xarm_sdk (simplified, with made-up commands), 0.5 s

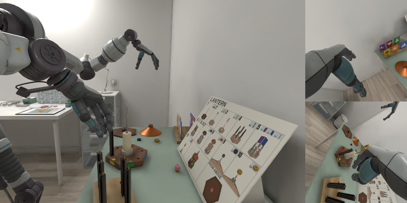R 537 -218 186, 45 -13 -88, 30 96 1, 17, tips 21 39 153, 34 77 155, 10 77 155. L 701 502 398, 0 0 -100, -100 0 0, 119, tips 21 14 152, 30 -130 154, 6 -130 154. Base. Camera 657 -726 371, 7 98 -18, 100 -7 2
right.set_servo_cartesian([536.9, -217.6, 185.6, 179.4, 28.1, 162.6])
right.set_gripper_position(125)
right.move_thumb(21.3, 39.2, 153.0)
right.move_index(33.9, 77.1, 154.8)
right.move_middle(9.6, 77.0, 154.8)
left.set_servo_cartesian([700.7, 502.2, 398.3, -179.9, 0.0, -90.0])
left.set_gripper_position(850)
left.move_thumb(21.4, 13.5, 151.9)
left.move_index(29.9, -129.6, 153.6)
left.move_middle(5.8, -130.1, 154.5)
base.move(0.0, 0.0, 0.0)

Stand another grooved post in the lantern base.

right.set_servo_cartesian([536.8, -239.3, 186.7, 179.5, 28.5, 140.9])
right.set_gripper_position(126)
right.move_thumb(21.1, 39.3, 153.0)
right.move_index(33.9, 77.0, 154.9)
right.move_middle(9.6, 76.9, 154.7)
left.set_servo_cartesian([700.8, 502.1, 398.4, -179.9, 0.0, -90.0])
base.move(0.1, 0.0, 0.0)
